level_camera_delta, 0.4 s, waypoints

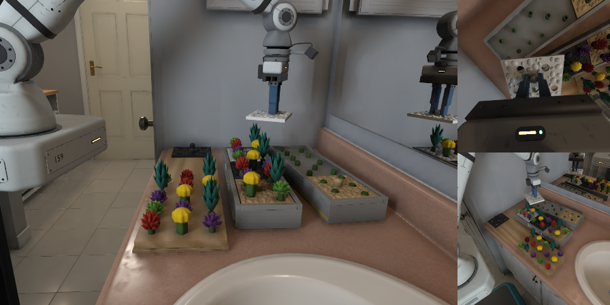R 123 122 841, 0 100 0, -32 0 -95, 17. Base. Camera 302, 1 28 96, 100 -2 0

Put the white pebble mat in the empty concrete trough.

R555508522501464499483 B500500500
